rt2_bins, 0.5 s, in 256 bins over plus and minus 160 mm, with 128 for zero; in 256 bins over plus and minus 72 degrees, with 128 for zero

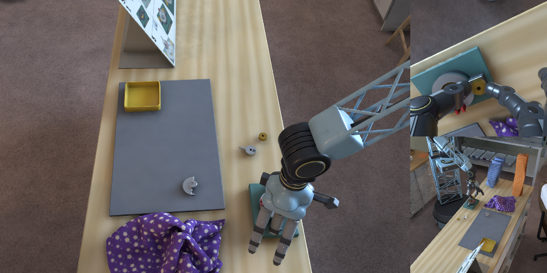R 664 37 72, 0 0 -100, -16 99 0, 18, tips 0 -22 175, 30 98 175, 0 20 178, -30 96 176. Camera 584 497 952, 33 -51 -80, -83 -56 2

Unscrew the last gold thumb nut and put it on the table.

0 128 128 128 128 127 218 250 128 128 128 128 128 128 128 128 128 128 128 128
